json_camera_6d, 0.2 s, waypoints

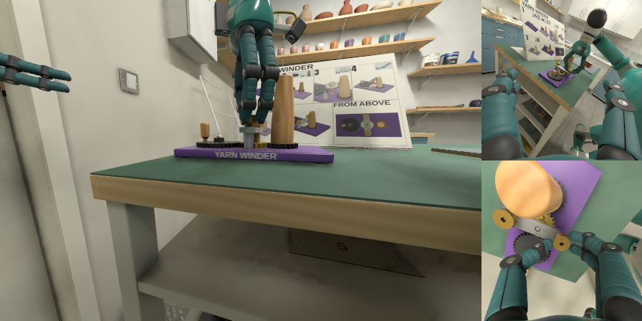R 12 -71 241, 1 98 18, 25 17 -95, 24, tips 0 -22 145, 12 19 146, -12 19 146. L -301 -153 214, 95 2 30, 30 -17 -94, 126, tips 0 75 145, 12 -74 147, -12 -74 147. Base. Camera 44, 0 -98 -18
{"right": {"position": [0.012, -0.071, 0.241], "rotation": [0.968, -0.056, 0.245, 0.251, 0.174, -0.952], "gripper": 0.024, "thumb": [0.000, -0.022, 0.145], "index": [0.012, 0.019, 0.146], "middle": [-0.012, 0.019, 0.146]}, "left": {"position": [-0.301, -0.153, 0.214], "rotation": [-0.034, -0.986, 0.164, 0.296, -0.167, -0.941], "gripper": 0.126, "thumb": [0.000, 0.075, 0.145], "index": [0.012, -0.074, 0.147], "middle": [-0.012, -0.074, 0.147]}, "base": [0.000, 0.000, 0.000]}

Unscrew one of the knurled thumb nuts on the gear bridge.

{"right": {"position": [0.012, -0.071, 0.241], "rotation": [0.831, 0.091, -0.549, -0.557, 0.160, -0.815], "gripper": 0.020, "thumb": [0.000, -0.023, 0.145], "index": [0.012, 0.016, 0.147], "middle": [-0.012, 0.016, 0.147]}, "left": {"position": [-0.301, -0.153, 0.214], "rotation": [-0.034, -0.986, 0.164, 0.296, -0.166, -0.941], "gripper": 0.126, "thumb": [0.000, 0.075, 0.145], "index": [0.012, -0.074, 0.147], "middle": [-0.012, -0.074, 0.147]}, "base": [-0.001, 0.000, 0.000]}
